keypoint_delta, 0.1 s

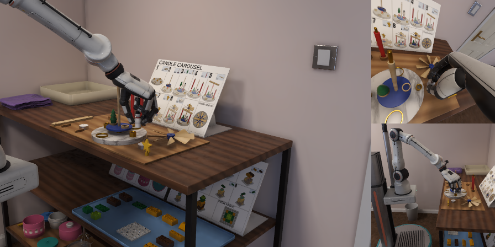R -162 353 1326, -5 98 18, 97 0 24, 17, tips 21 46 176, 34 84 178, 9 86 178, -14 61 80, -31 59 72. Base. Camera 456, 1 27 96, 100 -3 0

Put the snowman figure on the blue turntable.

R484499527507499502476499501t501509497i499495498m500496499r500500500l501499500 B500500500
